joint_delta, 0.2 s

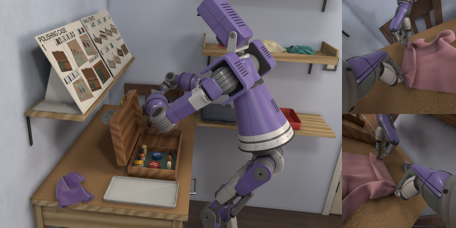R joints 68 23 -26 53 75 -70 -67, 611 -164 32, 6 14 -99, 41 90 15, 0, tips 15 41 123, 16 55 124, 7 45 62, -10 43 56. L joints 69 23 -64 90 35 -55 25, 547 -16 33, 5 -4 -100, -81 58 -7, 0, tips 15 -40 123, 19 -54 124, 6 -45 63, -10 -43 56. Torso joints 453. Base. Camera -390 1459 826, 44 -81 -39, -87 -50 5

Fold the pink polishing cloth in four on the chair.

R523483481455479502489500t502516493i503485494m500500500r500500500 L496488499476489504505500t502485494i500516493m500501501r500501501 B500500500
